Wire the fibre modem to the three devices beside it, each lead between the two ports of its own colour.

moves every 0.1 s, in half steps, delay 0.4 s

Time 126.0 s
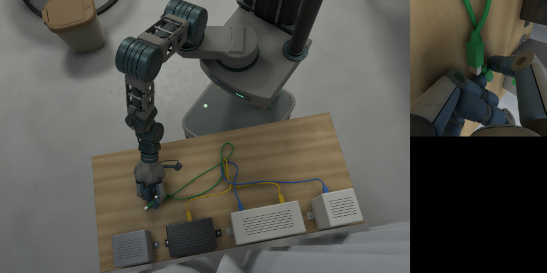C572 R434802293490564424439436453000t500522627i529500660m500482595r502500648e446693367

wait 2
R497486498501498506500
R494472494501494513500
R493470493501486527500
R491480496506480539500
R488486497508478546500
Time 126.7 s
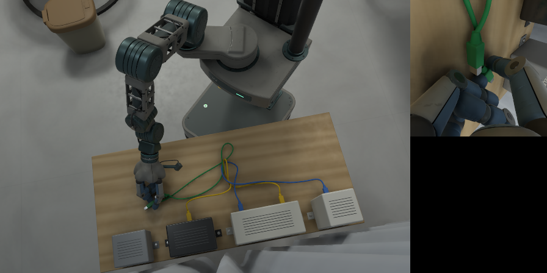C572 R434802293490564424439436453000t500522627i528500664m500482595r503500647e446693367

R487486494509476549500e524492499
R484488495509476549500e522494500
R483486494512476548500e520498499
R482488491513476546500
R482488491513478546500
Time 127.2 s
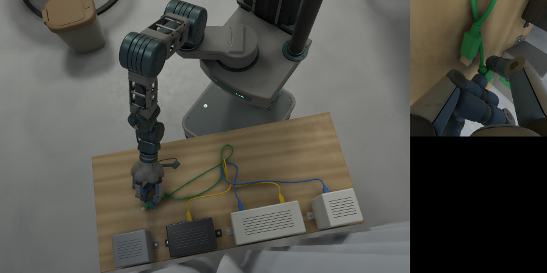C572 R431796292484564425464425444000t500522627i527500664m500482595r503500647e450688368

R480492490515478548500
R482490488515478548500
R482490488517478547500
R480490487518478545500
R481490485518478545500
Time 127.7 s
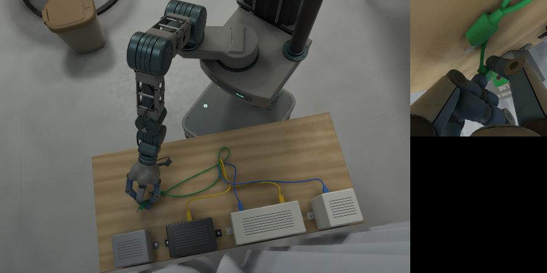C572 R426793290473563427510426433000t500522627i527500664m500482595r503500647e454687367

R483490486520478546500
R485490486521478545500
R486490481522480543500
R487492480522480543500
R492494478522480543500
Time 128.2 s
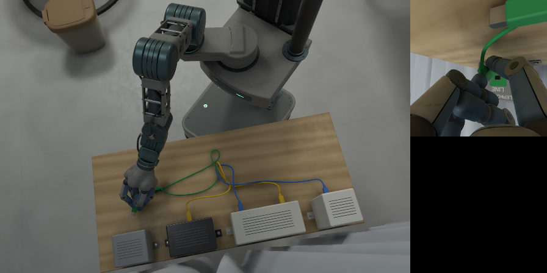C572 R421791286462560430551450430000t500522627i527500664m500482595r503500647e458688363

R496500481517486532500
R500504481511492519500
hold
R500500496
hold
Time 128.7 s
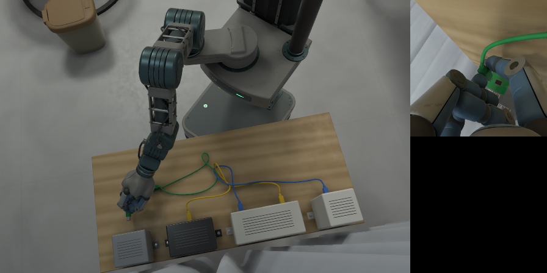C572 R418788282453558433577489437000t500522627i527500664m500482595r503500647e462689358

hold
hold
R507504490498496503500
R513506480496494507500
R517506473494494506500
